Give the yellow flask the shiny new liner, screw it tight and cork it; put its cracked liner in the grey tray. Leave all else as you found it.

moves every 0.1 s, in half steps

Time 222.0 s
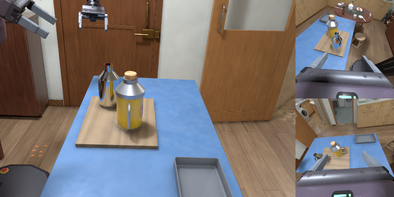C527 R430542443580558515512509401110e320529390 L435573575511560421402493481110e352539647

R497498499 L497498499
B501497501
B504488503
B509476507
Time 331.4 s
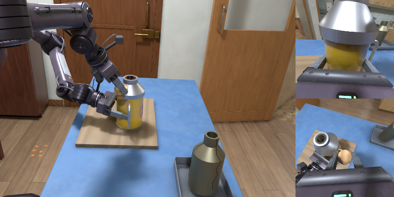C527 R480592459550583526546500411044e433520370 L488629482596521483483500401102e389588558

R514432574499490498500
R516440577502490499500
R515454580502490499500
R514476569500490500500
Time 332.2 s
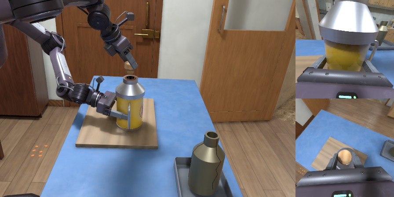C527 R486583484547583531555500417044e440514390 L488629483596521483482500402102e389588558

R497508499
hold
hold
R497498499
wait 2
R496498497
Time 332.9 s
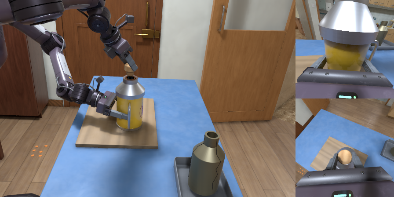C527 R486584484547582532555500417044e440515390 L488629483596521483483500402102e389588558

hold
hold
hold
R500504500
R502512499
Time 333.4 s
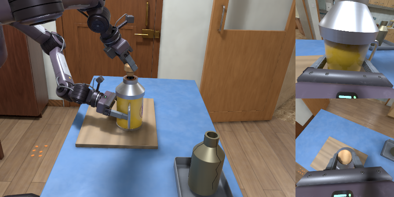C527 R486584484547582532555500417044e440515390 L488629483596521483483500402102e389588558

R500518500
R498516501
R497514499
R497512499
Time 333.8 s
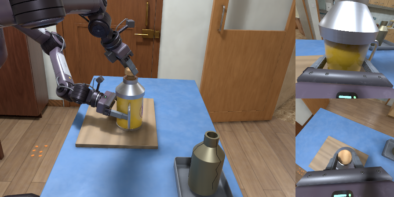C527 R486588484547582532556500417044e440517390 L488629483596521483483500402102e389588558

hold
R497506499498500501500
hold
hold
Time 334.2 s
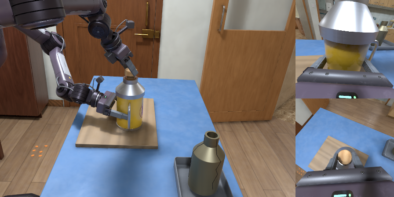C527 R486588484547582532556500417044e441517390 L488629483596521483483500402102e389588558

R498498501500500500500
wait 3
R497498499500500500514
hold
hold
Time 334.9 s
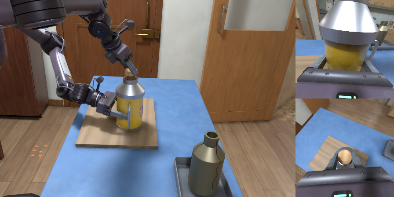C527 R486588484547582532556500417044e441517391 L488629483596521483483500402102e389588558

hold
hold
hold
hold
R496496497499500503500
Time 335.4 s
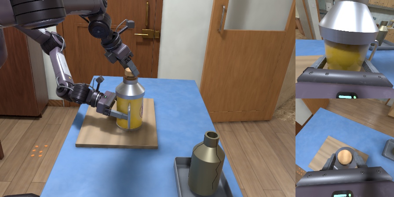C527 R486588484547583531556500417058e441517391 L488629483596521483483500402102e389588558

R496492497497500506500
R496490497490500512500
R495492498485500519500
R496492500482500526500
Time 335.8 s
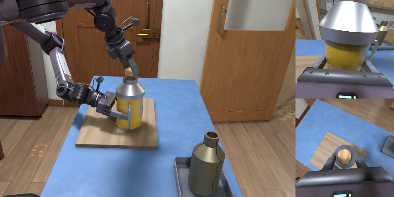C527 R486587483537590524556500417058e441515395 L488629483596521483483500401102e389588558

R495494498481500528500e500476564
R495494498480500531500e495470571
R495492498479500529500e490472580
R495492498481500528500e486476584
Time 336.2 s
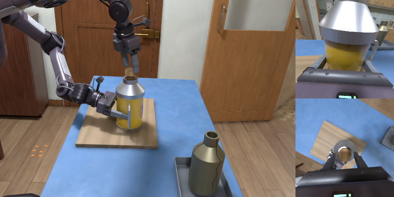C527 R485586483515598510556500417058e440509410 L488629483596521483483500402102e389588558

R494492497482500526500e482482589
R496492497486500521500e481490580
R497492499491500514500e484496563
R496492497495500507500
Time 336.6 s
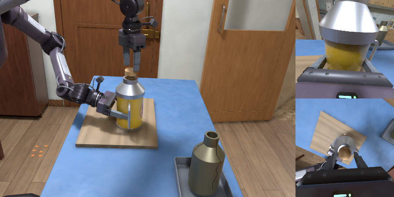C527 R485584483500600500556500417058e436505425 L488629483596521483483500402102e389588558

hold
hold
hold
hold
hold
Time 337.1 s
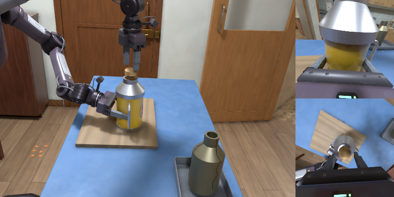C527 R485584483500600500556500417058e435505427 L488629483596521483483500402102e389588558

R496502497
hold
hold
R496498497500500500460
R496498497500500500460
R496498497500500500460
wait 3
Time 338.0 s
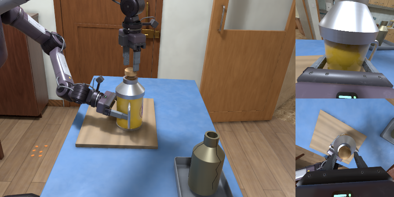C527 R485584483500600500556500417058e436505427 L488629483596521483483500402102e389588558

hold
R496500497500500500460
R496500497500500500473
hold
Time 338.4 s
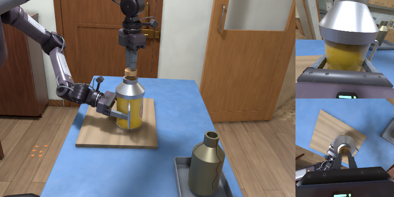C527 R485584483500600500556500417014e436505427 L488629483596521483483500402102e389588558

hold
R497504499
R497510499
R497514499e500504504
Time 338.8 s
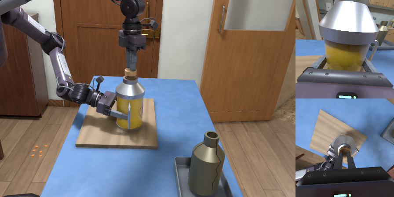C527 R485585483500600500556500417014e436506427 L488629483596521483483500402102e389588558

R497516499501500497500e499500503
R496520497e502506504
R498524496
R498526496
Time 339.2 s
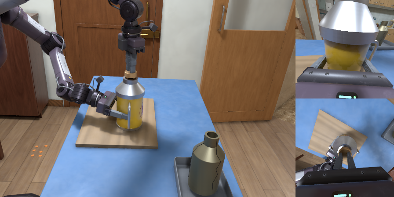C527 R485588483501600500556500417014e436506426 L488629483596521483483500402102e389588558

R496528497
R496526497
R496532497
R496536497
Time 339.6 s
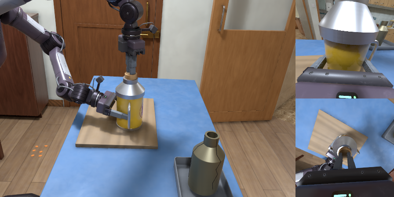C527 R485589483501600501555500417014e436506426 L488629483596521483483500402102e389588558

hold
R496528497
R496516497
R496500497
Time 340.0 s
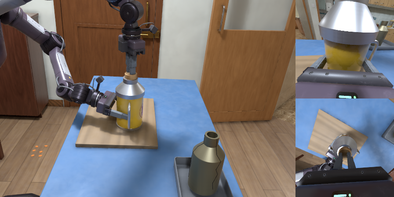C527 R485589483500600500556500417014e436507427 L488629483596521483483500402102e389588558

R496480497
R496466497e487476509
R495464498e486474512
R495478498500500500500e492488511
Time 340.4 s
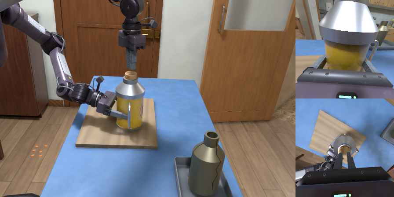C527 R485584483500600500556500417014e434502427 L488629483596521483483500402102e389588558

hold
R498498496
hold
hold
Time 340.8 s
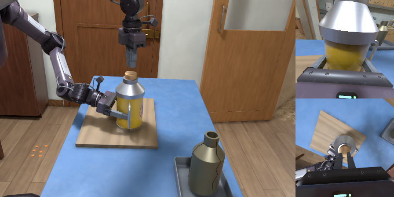C527 R485583483500600500556500417014e433501427 L488629483596521483483500401102e389588558

hold
R492492493503500496540 L499498498500500500510
R485484490505500493540
R484476486511500483540
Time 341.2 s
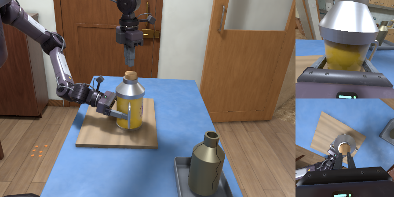C527 R483581482505600503556500417014e434500422 L488629483596521483483500402106e389588558

R480470484516500475540
R477464483519500472540
R475462484519500472540 L495498498
R476462485519500472540 L487496500
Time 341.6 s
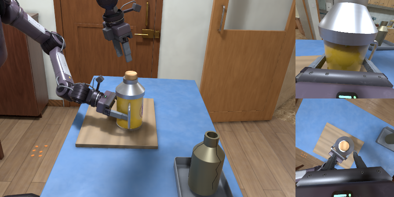C527 R479573479526595517556499417054e432495401 L487629483596521483483500401110e389588558

R476464485519500472540 L475496504
R476464488520500474540 L461492507
R477466487518500474539 L451490506
R480470488513500482500 L446488509
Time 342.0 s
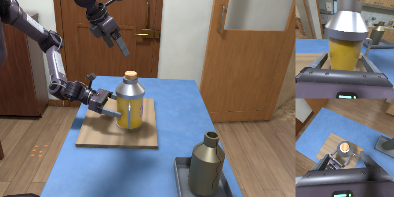C527 R474566476545585529555500417107e428494385 L478627484596521483483500401110e386587562

R484478491506500490500 L444484509
R491490496503500496500 L433480511
L425472513
R498500501500500500500 L425468513
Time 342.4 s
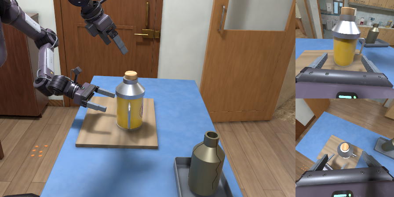C527 R473564475547583531555500417110e426494382 L463622487596521483483500402110e379586567

L433472511
L452480507e486496512
L471486504e495496507
L487492500e499498503
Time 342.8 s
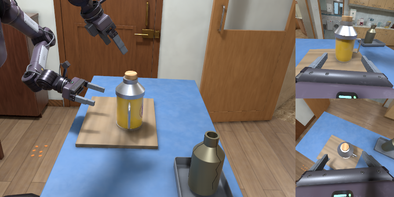C527 R473564475547583531555500417110e426494382 L454618489596521483483500401110e374586571

hold
hold
hold
hold
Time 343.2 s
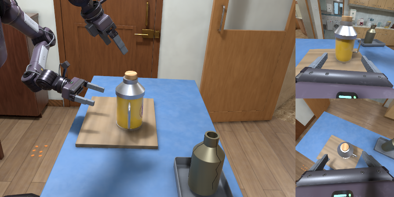C527 R473564475547583531555500417110e426494382 L454618488596521483483500401110e374586571

hold
R497498499
hold
hold
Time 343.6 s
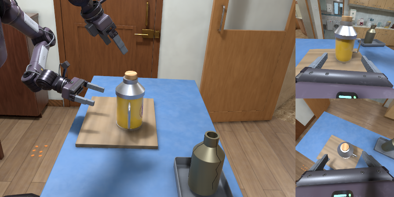C527 R473564475547583531555500417110e426494382 L454618488596521483483500401110e374586571

hold
hold
R499498498
hold
R497498499
done
